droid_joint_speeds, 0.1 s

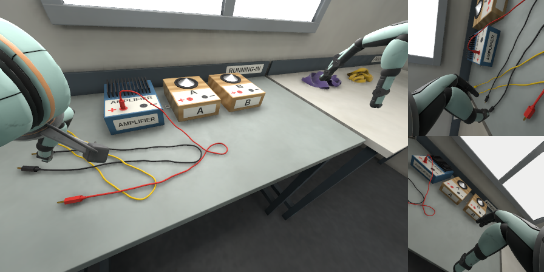R joints 22 107 48 111 144 -121 78, 430 -361 260, 0 0 -100, 100 0 0, 81, tips 13 -10 103, 18 89 104, 3 90 105. L joints 143 63 -94 126 122 -120 116, 494 153 141, 4 48 -88, -100 6 -1, 19, tips 13 -17 104, 12 -61 105, 5 -37 62. Torso joints 102. Base. Head -17 25. Camera 256 -28 361, 68 -26 -69, -28 -96 10

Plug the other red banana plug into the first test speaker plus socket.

[0.00, 0.00, 0.00, 0.00, 0.00, 0.00, 0.00, 0.00, 0.000, 0.000, 0.000, 0.000, 0.000, 0.000, 0.000, 0.000, 0.000, 0.09, -0.52, -0.55, 0.30, -0.04, -0.25, 0.59, 0.77, 0.000, 0.000, 0.000, 0.000, 0.000, 0.000, 0.000, 0.000, 0.000, 0.000, 0.000, 0.000, 0.00, 0.00, 0.00]
